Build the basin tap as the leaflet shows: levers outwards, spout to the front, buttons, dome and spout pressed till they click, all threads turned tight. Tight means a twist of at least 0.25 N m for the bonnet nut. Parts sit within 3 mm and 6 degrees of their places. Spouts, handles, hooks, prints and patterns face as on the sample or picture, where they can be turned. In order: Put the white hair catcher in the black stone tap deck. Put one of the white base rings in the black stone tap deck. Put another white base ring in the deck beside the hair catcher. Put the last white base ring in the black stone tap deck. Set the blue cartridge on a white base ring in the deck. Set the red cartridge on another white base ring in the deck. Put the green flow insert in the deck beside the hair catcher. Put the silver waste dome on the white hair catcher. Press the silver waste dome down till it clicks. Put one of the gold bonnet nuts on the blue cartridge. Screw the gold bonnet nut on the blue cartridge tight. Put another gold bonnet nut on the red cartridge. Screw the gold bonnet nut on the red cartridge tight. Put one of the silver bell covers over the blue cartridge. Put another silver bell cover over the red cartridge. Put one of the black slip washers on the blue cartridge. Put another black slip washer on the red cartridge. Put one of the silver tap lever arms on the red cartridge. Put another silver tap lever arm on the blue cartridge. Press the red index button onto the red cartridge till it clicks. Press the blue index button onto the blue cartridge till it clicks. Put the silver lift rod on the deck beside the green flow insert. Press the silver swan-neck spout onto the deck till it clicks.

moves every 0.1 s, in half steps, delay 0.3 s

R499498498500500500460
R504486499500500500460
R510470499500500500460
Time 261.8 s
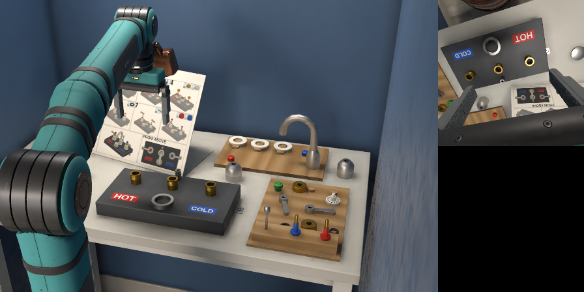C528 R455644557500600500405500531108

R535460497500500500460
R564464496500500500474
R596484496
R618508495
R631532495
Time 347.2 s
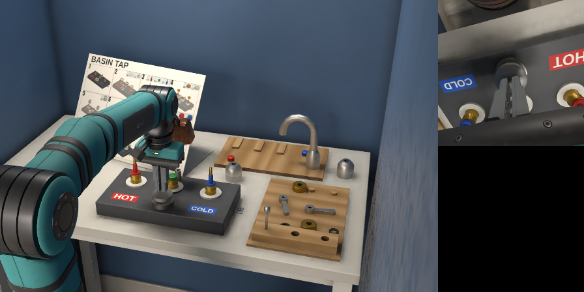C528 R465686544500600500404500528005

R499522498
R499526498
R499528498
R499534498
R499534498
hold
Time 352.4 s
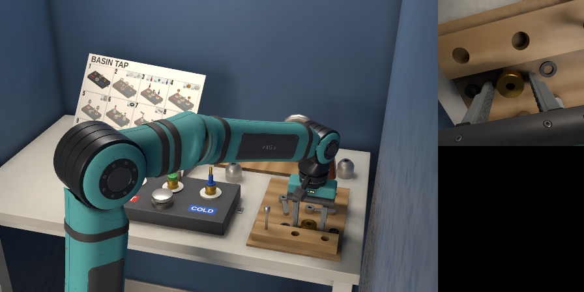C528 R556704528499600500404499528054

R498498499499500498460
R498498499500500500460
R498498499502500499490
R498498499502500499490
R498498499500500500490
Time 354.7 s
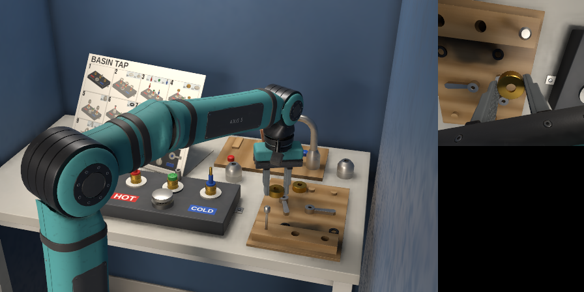C528 R531681539500600500402500482037

R404448542500450500500
R398450545502450501500
R393456546502452501500
R398474545501458503500
R408494540499466502500
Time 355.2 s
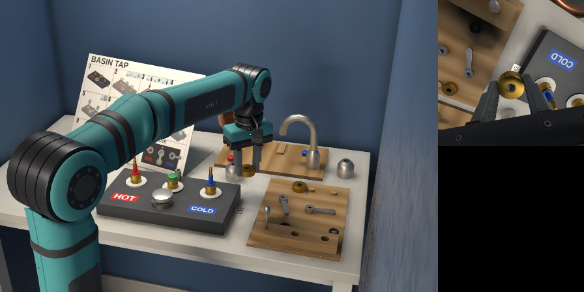C528 R515672547500600499412500453037

R434516528499476502500
R457528517500484500500
R481524507
hold
R497504500
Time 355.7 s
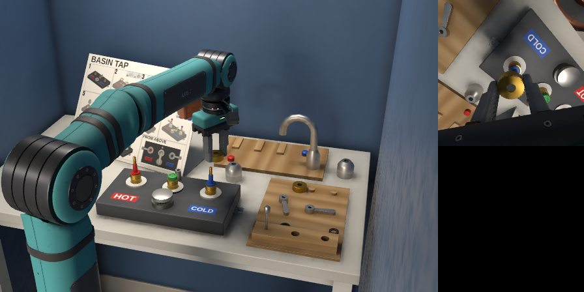C528 R497670554500600499426499433037

hold
hold
hold
hold
hold
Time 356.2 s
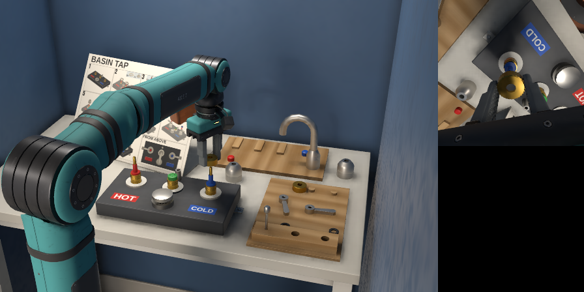C528 R495673555500600499428500431037

R501496499
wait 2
R500510497
R500520497
R500532497
R500536497
R500542497
R499546499
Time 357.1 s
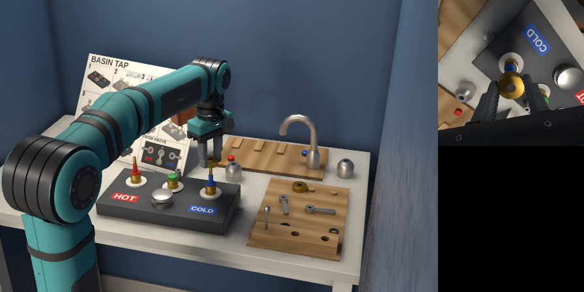C528 R496675555500600499428500431037

R499544499
R499540499
R499536499
R500536497
R500528497
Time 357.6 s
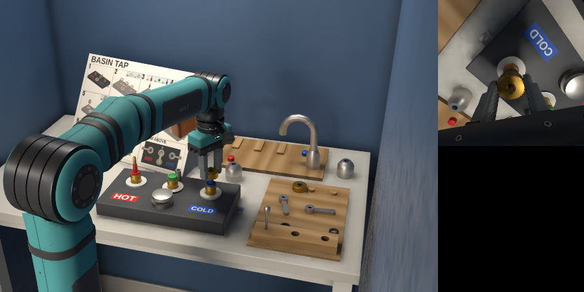C528 R496684555500600499428499431037

hold
R499504499
hold
hold
R499500499500546500500
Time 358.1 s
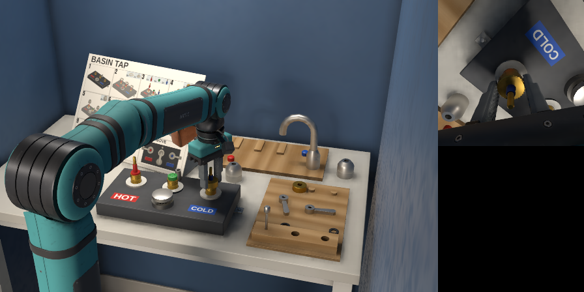C528 R496689555500600499428499431037

R499500499500592500500
R499500499500632500500
R500500500501646498500
R500500500501650498500
R500500500500652498500
R500500500500654498500
R502500500500654498500
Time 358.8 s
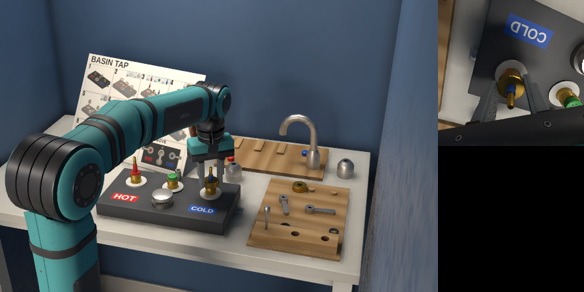C528 R496689555499600499400499499037

R502500499499654498500
R502500499499652498500
R501500499497652497500
R501500498497654498500
R503500499496654499500
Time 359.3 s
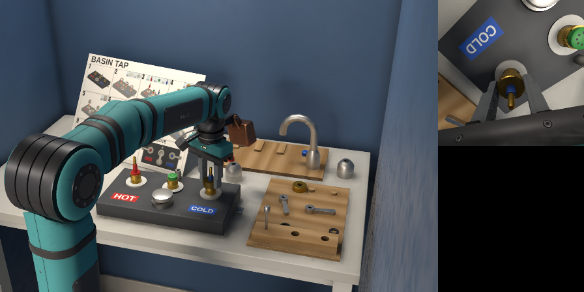C528 R495689555499600500448499585037

R502500498498654498500
R502498498498652498500
R501498498498652499500
R503498496497654499500
R502498496497654500500
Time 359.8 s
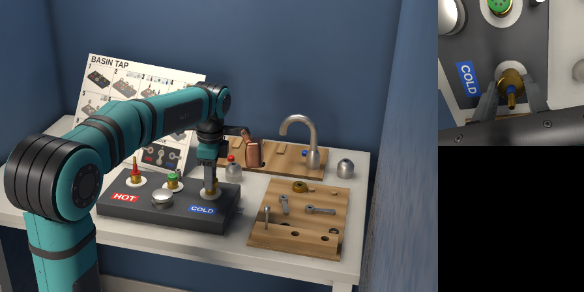C528 R495689555500600501537500593037

R501498496497654500500
R502498496497646501500
R501498496498608499500
hold
hold
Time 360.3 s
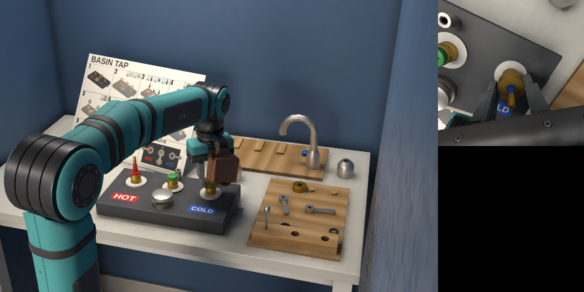C528 R496689555500600500599500516037

hold
hold
hold
R501498496498502500510
hold
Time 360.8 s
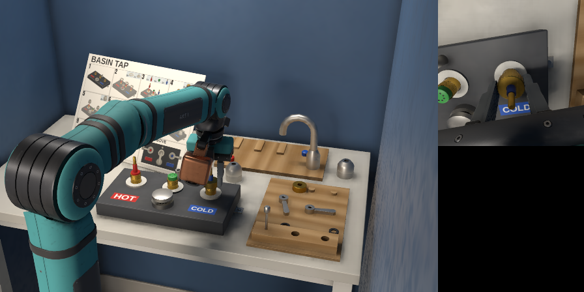C528 R496689555500600500598500480037

hold
R500498498500500500500
R498498498500476500500
R498498498500434500500
R498498498500394500500
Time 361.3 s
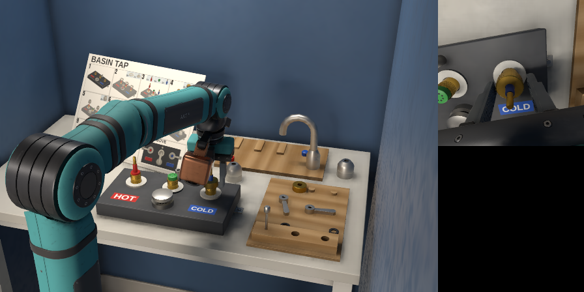C528 R496689555500600499598500479047

R500498498500370502500
R500498498502362502500
R500498498502358500500
R498498499502356501500
R498498499500356500500
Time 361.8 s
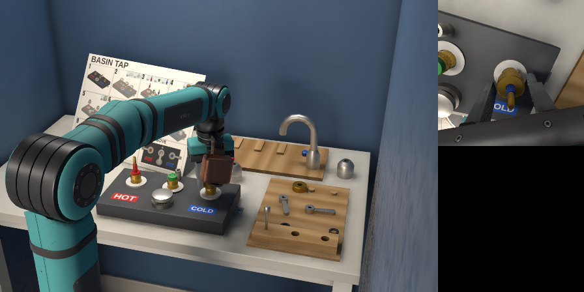C528 R496689555500600499592501540047

R499498499500356500500
R499498498500358500500
R499496496503358501500
R497496496502358502500
R498498498502356500500
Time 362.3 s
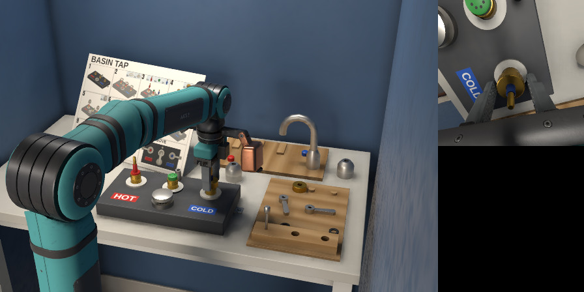C528 R496689555500600499518501598047

R498498498502356500500
R501498498500356500500
R499498497500358500500
R500498497501358501500
R499498498501358502500
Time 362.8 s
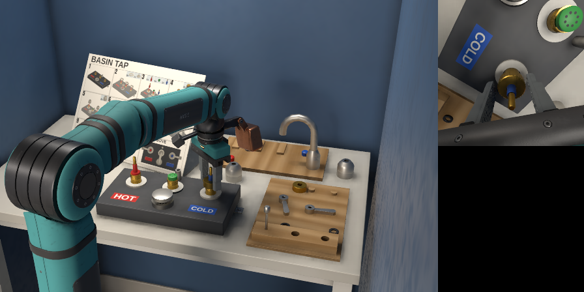C528 R496689555500600499429500570047

R499498498501356502500
R500498498500356502500
R498498498500356502500
R498498498500358502500
R498498499500358500500
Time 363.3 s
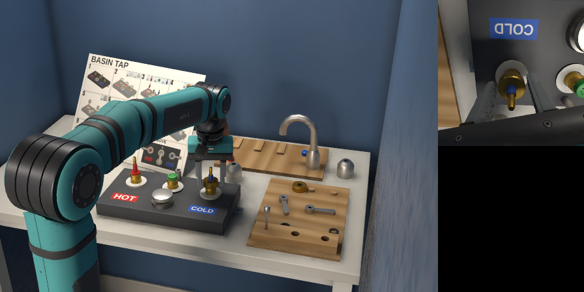C528 R496689555500600499404500472047

R500498500502358501500
R499498499501356501500
R501498497501356502500
R499498498500356500500
R500498498500356500500
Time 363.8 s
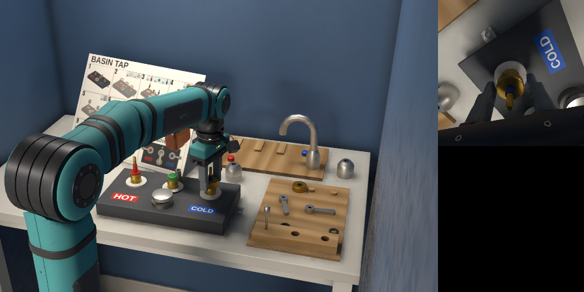C528 R496689555500600500469500405047

R500498498498358500500
R498498498498358502500
R499498497499380502500
R498498499500420500500
hold
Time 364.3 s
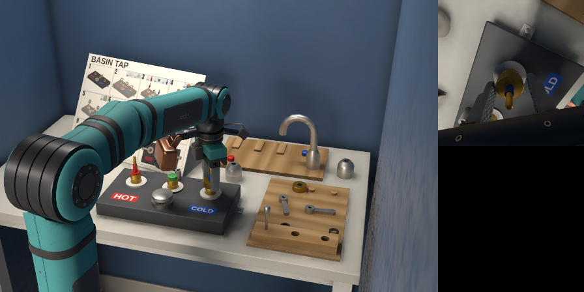C528 R496689555500600499553499415047

hold
R499496498500498500500
hold
R499498498500502500460
R499498498500500500460
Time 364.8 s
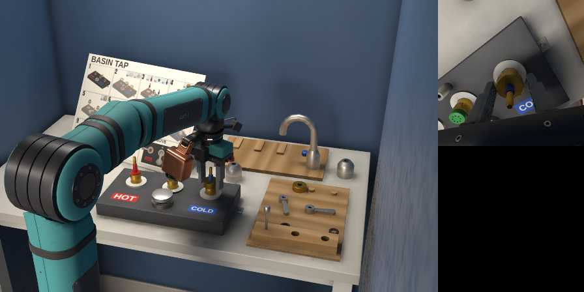C528 R496689555500600499579500439047

R499498498500500500460
R500498497500500500490
R500498497500508500490
R500498497500544500490
R500498497500586500500
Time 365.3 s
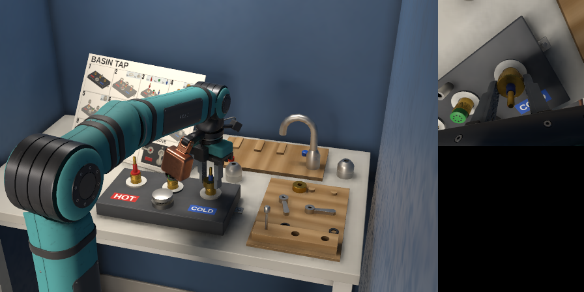C528 R495689555500600499579500439037

R502498496499620498500
R501498496499636499500
R502498497498642499500
R501498496498644499500
R503498496498646498500
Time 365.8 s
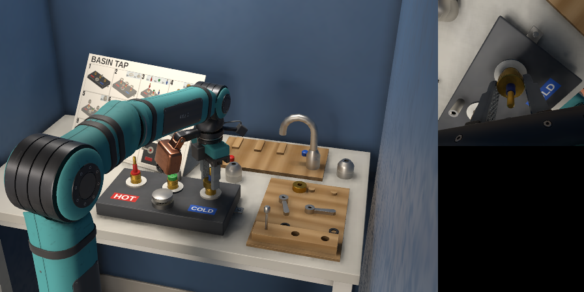C528 R495689555500600499538500407037

R502498494498646498500
R503498493498646498500
R502498495499644498500
R503498493499644498500
R501498493499644499500
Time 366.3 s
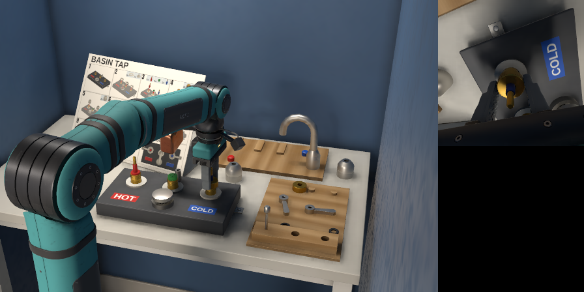C528 R495689555499600500437500423037

R502498494498646499500
R501498494498646499500
R501498494498646500500
R500498494498644498500
R501498494498644498500
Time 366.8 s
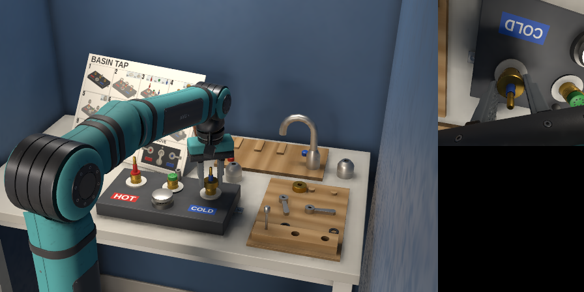C528 R496689555499600500400499509037

R500498494497644499500
R500498493497646499500
R499498493497646500500
R499498494497646500500
R499498493497644501500
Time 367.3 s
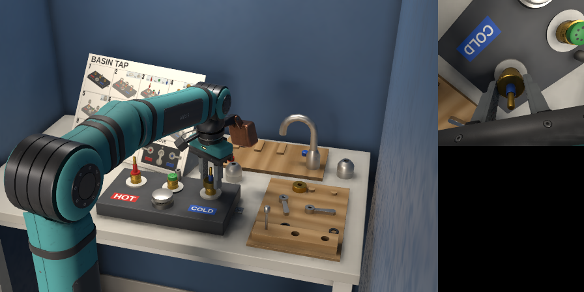C528 R496689555500600501442499582037

R499498494498644500500
R498498494498644500500
R499498494498644500500
R498498494498646501500
R500498496498646501500
